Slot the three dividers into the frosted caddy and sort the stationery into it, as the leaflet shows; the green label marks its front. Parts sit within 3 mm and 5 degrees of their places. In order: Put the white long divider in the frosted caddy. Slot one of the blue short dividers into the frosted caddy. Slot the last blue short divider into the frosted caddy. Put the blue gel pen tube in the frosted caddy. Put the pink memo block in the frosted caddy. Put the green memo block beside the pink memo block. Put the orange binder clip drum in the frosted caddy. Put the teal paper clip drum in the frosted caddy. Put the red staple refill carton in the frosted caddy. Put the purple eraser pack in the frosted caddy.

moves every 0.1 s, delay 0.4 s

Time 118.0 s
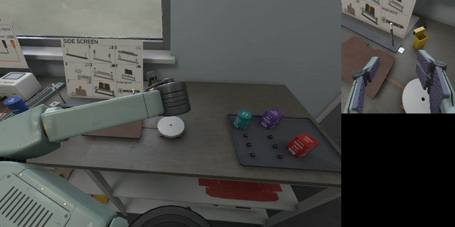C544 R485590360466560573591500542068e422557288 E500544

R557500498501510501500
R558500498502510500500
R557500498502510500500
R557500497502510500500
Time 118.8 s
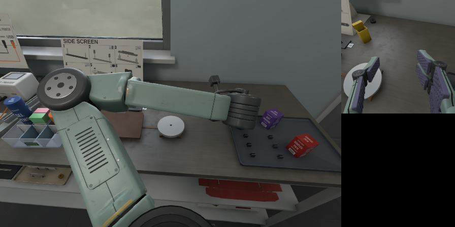C544 R534589359487556582599501515068e455549320 E500544

R554506497502508500500
R548510497501506499500
R533514498500504499500
R518514500
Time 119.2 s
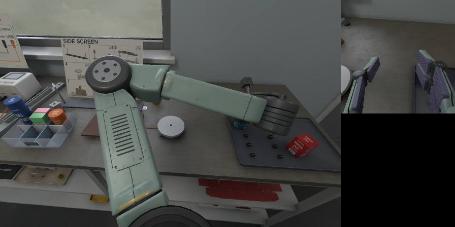C544 R558590358499554584600500501068e474548328 E500544

R507509500500501500500
hold
hold
R499500500
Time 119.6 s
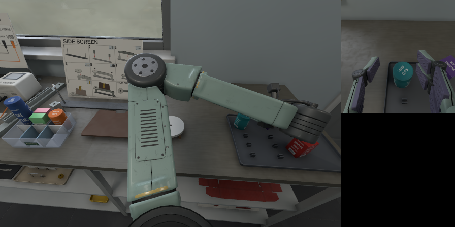C544 R576594357505553585600500494068e488550332 E500544

hold
hold
R501505504
R501512508
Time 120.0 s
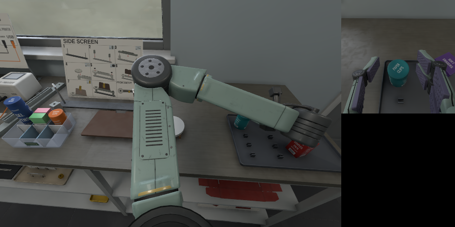C544 R577596357505553585600500494068e488551333 E500544

R501520508
R500524505
R500520501
R500514500
